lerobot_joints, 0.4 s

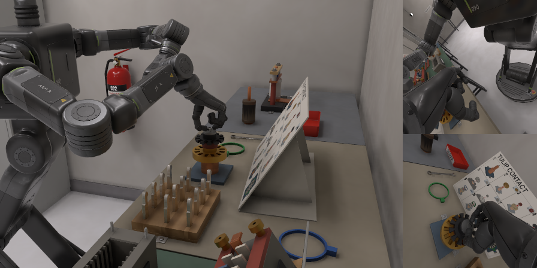R joints 68 34 -64 101 53 -76 36, 526 -93 1040, -1 -1 -100, 91 41 -1, 6, tips 17 32 106, 18 62 108, 6 44 68, -9 40 60, -21 40 54. L joints 88 42 -80 108 121 -77 -56, 341 79 1103, 0 0 -100, 51 86 0, 29, tips 16 -16 107, 16 -78 108, 6 -43 74, -10 -40 66, -21 -39 59. Torso joints 376. Base. Camera 554 -1136 1430, -5 93 -36, 100 5 -1
{"right_j1.pos": 68.1, "right_j2.pos": 33.9, "right_j3.pos": -63.9, "right_j4.pos": 100.6, "right_j5.pos": 52.6, "right_j6.pos": -76.3, "right_j7.pos": 35.7, "right_grip.pos": 7, "right_thumb_x.pos": 17.4, "right_thumb_y.pos": 31.5, "right_thumb_z.pos": 106.5, "right_index_x.pos": 18.1, "right_index_y.pos": 62.3, "right_index_z.pos": 107.9, "right_middle_x.pos": 6.3, "right_middle_y.pos": 43.7, "right_middle_z.pos": 67.5, "right_ring_x.pos": -9.0, "right_ring_y.pos": 39.9, "right_ring_z.pos": 59.8, "right_little_x.pos": -20.9, "right_little_y.pos": 40.2, "right_little_z.pos": 54.3, "left_j1.pos": 88.2, "left_j2.pos": 41.9, "left_j3.pos": -80.1, "left_j4.pos": 108.3, "left_j5.pos": 121.3, "left_j6.pos": -77.0, "left_j7.pos": -55.7, "left_grip.pos": 31, "left_thumb_x.pos": 16.2, "left_thumb_y.pos": -16.3, "left_thumb_z.pos": 106.9, "left_index_x.pos": 16.5, "left_index_y.pos": -78.1, "left_index_z.pos": 107.8, "left_middle_x.pos": 6.1, "left_middle_y.pos": -43.5, "left_middle_z.pos": 74.0, "left_ring_x.pos": -9.7, "left_ring_y.pos": -40.3, "left_ring_z.pos": 66.1, "left_little_x.pos": -21.4, "left_little_y.pos": -38.9, "left_little_z.pos": 59.4, "t1.pos": 376.4, "forward.pos": 0.0, "left.pos": 0.0, "turn_left.pos": 0.0}

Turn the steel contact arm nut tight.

{"right_j1.pos": 70.6, "right_j2.pos": 33.2, "right_j3.pos": -63.0, "right_j4.pos": 83.9, "right_j5.pos": 87.4, "right_j6.pos": -70.0, "right_j7.pos": -26.3, "right_grip.pos": 7, "right_thumb_x.pos": 16.9, "right_thumb_y.pos": 31.4, "right_thumb_z.pos": 106.3, "right_index_x.pos": 18.1, "right_index_y.pos": 62.4, "right_index_z.pos": 107.9, "right_middle_x.pos": 6.3, "right_middle_y.pos": 43.7, "right_middle_z.pos": 72.6, "right_ring_x.pos": -10.0, "right_ring_y.pos": 39.9, "right_ring_z.pos": 61.8, "right_little_x.pos": -20.9, "right_little_y.pos": 39.2, "right_little_z.pos": 56.3, "left_j1.pos": 88.1, "left_j2.pos": 41.9, "left_j3.pos": -80.2, "left_j4.pos": 108.3, "left_j5.pos": 121.2, "left_j6.pos": -76.9, "left_j7.pos": -55.8, "left_grip.pos": 31, "left_thumb_x.pos": 16.2, "left_thumb_y.pos": -16.1, "left_thumb_z.pos": 106.9, "left_index_x.pos": 16.5, "left_index_y.pos": -78.2, "left_index_z.pos": 107.8, "left_middle_x.pos": 6.1, "left_middle_y.pos": -43.4, "left_middle_z.pos": 73.2, "left_ring_x.pos": -9.7, "left_ring_y.pos": -40.3, "left_ring_z.pos": 66.2, "left_little_x.pos": -21.5, "left_little_y.pos": -38.9, "left_little_z.pos": 59.8, "t1.pos": 377.6, "forward.pos": 0.1, "left.pos": 0.0, "turn_left.pos": 0.0}
